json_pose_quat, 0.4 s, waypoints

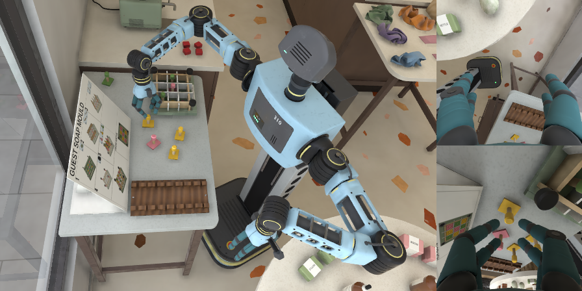R 388 -373 952, -2 27 -96, -100 -6 0, 29, tips 18 -23 131, 19 22 131, -19 22 131, -19 -23 131. L 345 296 1050, 0 0 -100, 100 -5 0, 112, tips 19 66 131, 19 -66 131, -19 -66 131, -19 66 131. Base. Camera 746 455 2031, -40 -42 -81, -85 51 16
{"right": {"position": [0.388, -0.373, 0.952], "rotation": [0.094, -0.722, 0.678, 0.100], "gripper": 0.029, "thumb": [0.018, -0.023, 0.131], "index": [0.019, 0.022, 0.131], "middle": [-0.019, 0.022, 0.131], "ring": [-0.019, -0.023, 0.131]}, "left": {"position": [0.345, 0.296, 1.050], "rotation": [0.000, 0.726, 0.688, 0.001], "gripper": 0.112, "thumb": [0.019, 0.066, 0.131], "index": [0.019, -0.066, 0.131], "middle": [-0.019, -0.066, 0.131], "ring": [-0.019, 0.066, 0.131]}, "base": [0.000, 0.000, 0.000]}

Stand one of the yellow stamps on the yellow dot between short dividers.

{"right": {"position": [0.386, -0.357, 0.924], "gripper": 0.027, "thumb": [0.018, -0.020, 0.131], "index": [0.019, 0.020, 0.131], "middle": [-0.019, 0.019, 0.131], "ring": [-0.019, -0.020, 0.131]}, "left": {"rotation": [0.001, 0.726, 0.688, 0.001]}}
